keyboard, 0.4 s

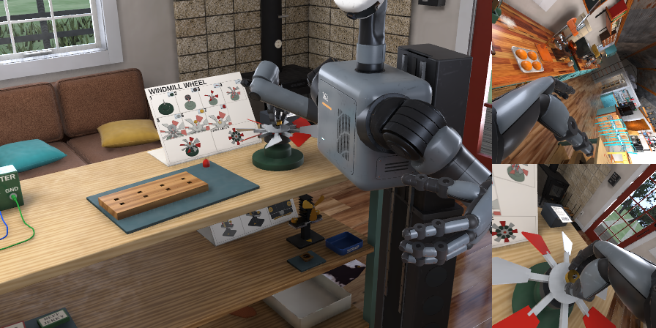R 91 614 1912, -1 100 0, 51 0 86, 24, tips 16 27 123, 25 67 125, 6 67 124, -14 43 56. L 223 364 708, -97 1 22, 21 -34 92, 96, tips 17 13 122, 29 -106 124, 6 -107 125, -18 -107 121. Base. Camera 772, -1 38 93, 100 3 0

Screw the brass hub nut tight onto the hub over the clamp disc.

R> d1 f1 s1 z5 thumb -1 -10 1 index 0 7 1 middle 0 6 1
